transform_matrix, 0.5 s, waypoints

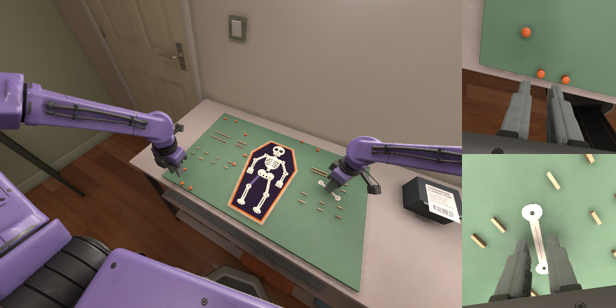R 531 -253 838, 0 0 -100, -75 66 0, 22. L 400 306 900, 0 0 -100, -18 -98 0, 22. Base. Head 16 50. Camera 123 22 1410, 61 18 -77, 28 -96 0
right matrix: -0.665 -0.747 0.000 0.531 -0.747 0.665 -0.001 -0.253 0.001 -0.001 -1.000 0.838; gripper: 0.022
left matrix: 0.984 -0.178 0.004 0.400 -0.178 -0.984 0.004 0.306 0.003 -0.005 -1.000 0.900; gripper: 0.022
base: 0.000 0.000 0.000
head: 0.286 0.877

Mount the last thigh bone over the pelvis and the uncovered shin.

right matrix: -0.665 -0.747 0.001 0.532 -0.747 0.665 -0.001 -0.253 0.000 -0.002 -1.000 0.823
left matrix: 0.984 -0.178 0.003 0.400 -0.178 -0.984 0.004 0.306 0.002 -0.005 -1.000 0.900
